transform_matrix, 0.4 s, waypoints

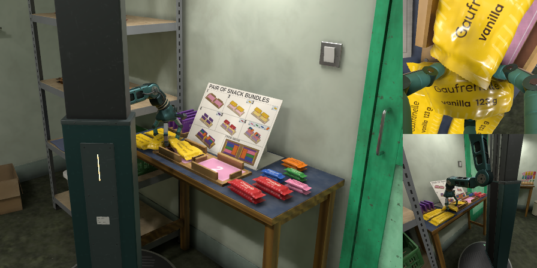R 258 -194 48, 1 -1 -100, -52 85 -2, 76, tips 0 -49 153, 37 21 153, -41 24 152. Base. Camera -1532 -385 730, 94 2 -34, 2 -100 1
matrix: -0.854 -0.520 0.011 0.258 -0.520 0.854 -0.015 -0.194 -0.001 -0.018 -1.000 0.048; gripper: 0.076; thumb: 0.000 -0.049 0.153; index: 0.037 0.021 0.153; middle: -0.041 0.024 0.152
base: 0.000 0.000 0.000

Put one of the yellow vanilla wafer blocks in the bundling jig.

matrix: -0.854 -0.520 0.007 0.270 -0.521 0.854 -0.016 -0.181 0.003 -0.017 -1.000 0.052; gripper: 0.061; thumb: 0.000 -0.048 0.152; index: 0.035 0.020 0.153; middle: -0.041 0.023 0.152
base: 0.001 0.000 0.000
